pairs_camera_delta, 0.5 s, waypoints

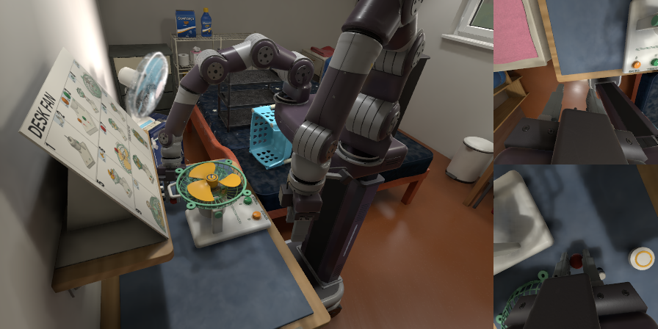R -266 122 998, -2 97 24, -99 1 -12, 26. L 110 141 622, -5 81 59, -7 -59 80, 45. Base. Camera 754, 6 -81 -58

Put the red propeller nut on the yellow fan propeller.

R: position x=+57 y=-136 z=-47 rotation rx=+0.7 ry=-5.0 rz=-4.2 grip=-10 | L: position x=+0 y=+0 z=+0 | base forward=+0 left=+0 turn_left=+0.0
